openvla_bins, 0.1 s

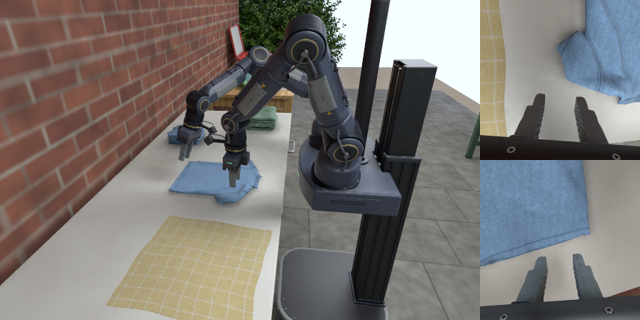R -216 -15 1211, -29 88 37, -32 27 -91, 30. L -17 67 1052, -2 83 56, 30 -53 79, 35. Base. Camera 1457, -3 -89 -46

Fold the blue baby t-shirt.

125 137 126 131 125 123 70 126 133 133 125 125 126 81 128 128 128
